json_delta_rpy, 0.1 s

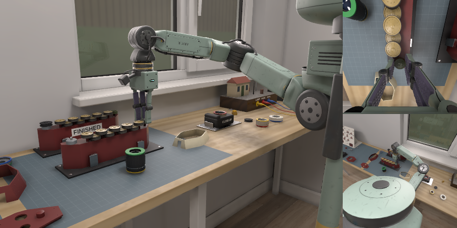R 602 353 886, 0 0 -100, 98 21 0, 24. Base. Camera -202 725 1113, 84 -49 -24, -51 -86 0

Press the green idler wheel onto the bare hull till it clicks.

{"arm": {"position": {"x": 0.0, "y": 0.0, "z": -5.2}, "grip": 0.00}}
